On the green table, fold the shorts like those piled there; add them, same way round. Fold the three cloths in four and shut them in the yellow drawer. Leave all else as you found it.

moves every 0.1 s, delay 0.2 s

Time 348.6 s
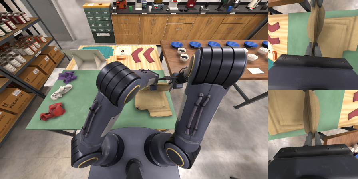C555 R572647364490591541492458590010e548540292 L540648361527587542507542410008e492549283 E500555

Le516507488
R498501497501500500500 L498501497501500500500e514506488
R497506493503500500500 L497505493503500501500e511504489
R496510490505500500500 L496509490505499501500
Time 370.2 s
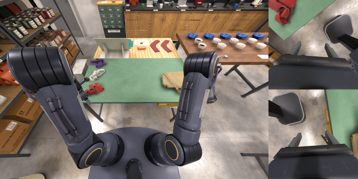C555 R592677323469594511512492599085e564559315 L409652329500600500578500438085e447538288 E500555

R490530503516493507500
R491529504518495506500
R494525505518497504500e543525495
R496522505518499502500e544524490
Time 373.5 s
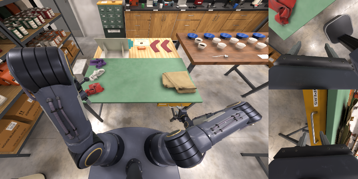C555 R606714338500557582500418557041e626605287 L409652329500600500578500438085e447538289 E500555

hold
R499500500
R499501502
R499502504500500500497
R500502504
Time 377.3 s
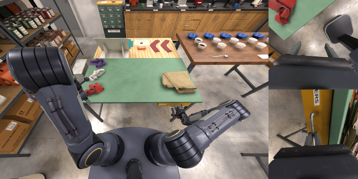C555 R606721347499558582499418558010e624611292 L409652329500600500578500438085e447538288 E500555

R499499484
R499499483
R499499480
R499499476
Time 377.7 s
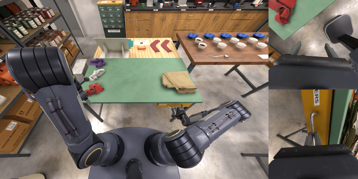C555 R606721345499557582499418557010e625611290 L409652329500600500578500438085e447538288 E500555

R499499473
R499499473
R499499474
R499499474
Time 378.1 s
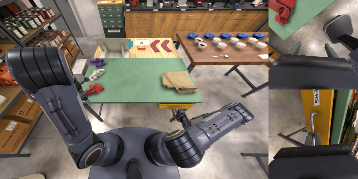C555 R606721338499557582499418557010e626612288 L409652329500600500578500438085e447538288 E500555

R499499473
R499499473
R499499474
R499499474
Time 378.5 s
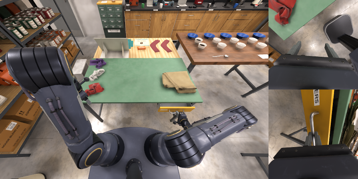C555 R606721329499557582499418557010e628612283 L409652329500600500578500438085e447538288 E500555

R500499473
R500499473
R500499474
R500499474
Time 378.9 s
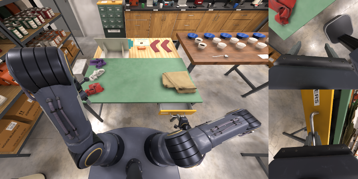C555 R606721322499557582499418557010e629613280 L409652329500600500578500438085e447538288 E500555

R500499474
R500499473
R500499473
R500499473
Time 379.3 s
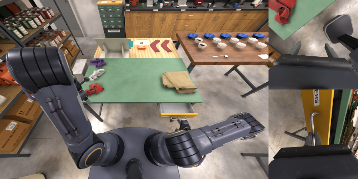C555 R606721314499557582499418557010e631614276 L409652329500600500578500438085e447538288 E500555

R500499474
R500499474
R500499474
R500499475
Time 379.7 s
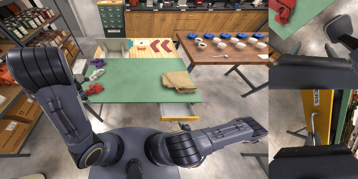C555 R606721306499557582498418557010e632615271 L409652329500600500578500438085e447538288 E500555

R500499482
hold
hold
hold
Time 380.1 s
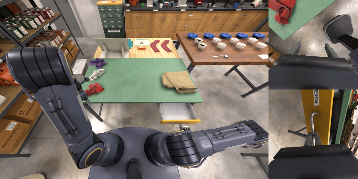C555 R606721299499557582498418557010e633616268 L409652329500600500578500438085e447538288 E500555

R500499491
R500499489
R500499487499501500500
R500499486
R500499486
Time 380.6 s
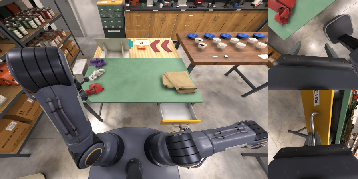C555 R606721299499557582498418557010e633616267 L409652329500600500578500438085e447538288 E500555

R500499487
R500499487
R500499486
R500499486
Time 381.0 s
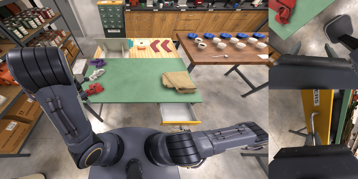C555 R606721296499557582498418557010e633616266 L409652329500600500578500438085e447538288 E500555

R500499487
R500499487
R500499486
R500499486
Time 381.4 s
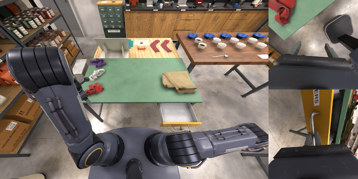C555 R606721294499557582498418557010e633617264 L409652329500600500578500438085e447538288 E500555

R500499487
R500499487
R500499487
R500499486
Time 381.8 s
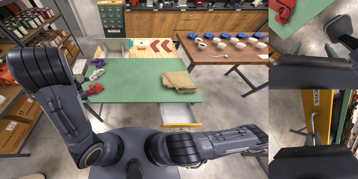C555 R606721291499557582498418557010e633617263 L409652329500600500578500438085e447538288 E500555

R500499486
R500499486
R500499487
R500499487
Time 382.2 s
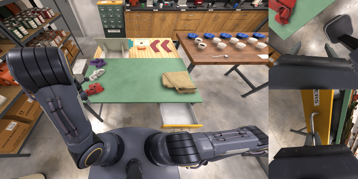C555 R606721288499557582498418557010e634617261 L409652329500600500578500438085e447538288 E500555

R500499487
R500499486
R500499486
R500499487
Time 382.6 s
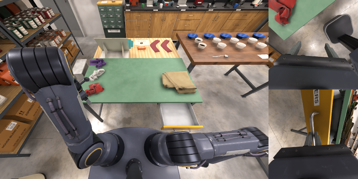C555 R606721286499557582498418557010e634618260 L409652329500600500578500438085e447538288 E500555

R500499487
R500499486
R500499486
R500499487
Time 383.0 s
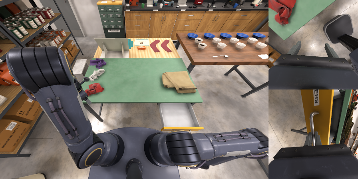C555 R606721284499557582498418557010e634618259 L409652329500600500578500438085e447538288 E500555

R500499487
R500499486
R500499486
R500499487
